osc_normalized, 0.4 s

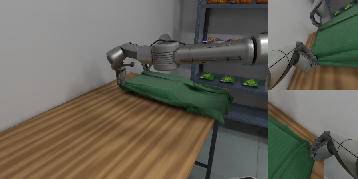R 844 -147 88, 5 0 -100, 100 6 5, 0, tips 18 47 131, 25 62 134, 6 61 134, -11 58 132. L 839 144 67, 6 -9 -99, -52 85 -11, 0, tips 18 -46 133, 25 -62 135, 6 -62 135, -11 -57 131. Base. Camera 119 1051 475, 53 -76 -36, -82 -57 0

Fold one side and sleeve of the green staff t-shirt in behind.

[0.086, 0.003, 0.001, 0.002, -0.045, 0.002, 1.00, 0.000, 0.000, 0.000, 0.000, 0.000, 0.000, 0.000, 0.000, 0.000, 0.000, 0.000, 0.000, 0.085, -0.003, 0.045, -0.026, -0.027, 0.039, 0.99, 0.000, 0.000, 0.000, 0.000, 0.000, 0.000, 0.000, 0.000, 0.000, 0.000, 0.000, 0.000, 0.000, 0.000, 0.000]
